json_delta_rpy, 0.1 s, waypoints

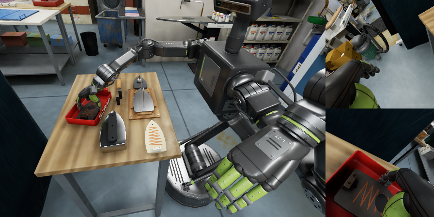R 660 -58 869, 2 3 -100, 96 -28 1, 78, tips 14 1 125, 24 94 125, 6 93 125, -10 43 56, -22 42 51. L 270 480 1099, 1 0 -100, -97 -26 -1, 96, tips 15 12 123, 21 -106 124, 4 -106 125, -13 -107 122, -28 -104 102. Base. Camera 462 596 1406, -20 -73 -65, -98 20 6

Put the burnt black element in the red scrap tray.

{"right": {"position": {"x": -2.0, "y": 0.4, "z": 0.0}, "rotation": {"roll": 0.1, "pitch": 0.1, "yaw": 0.0}, "grip": 0.66, "thumb": {"thumb_x": 2.9, "thumb_y": 34.4, "thumb_z": -2.1}, "index": {"index_x": -1.9, "index_y": -20.0, "index_z": 0.1}, "middle": {"middle_x": 0.4, "middle_y": -12.0, "middle_z": -0.8}, "ring": {"ring_x": -0.3, "ring_y": -0.6, "ring_z": 0.5}, "little": {"little_x": 0.8, "little_y": -0.9, "little_z": 0.0}}, "left": {"position": {"x": -0.7, "y": 0.1, "z": 0.2}, "rotation": {"roll": 0.2, "pitch": -0.1, "yaw": 0.0}}, "base": {"forward": 0.2, "left": -0.3, "turn_left": 0.0}}
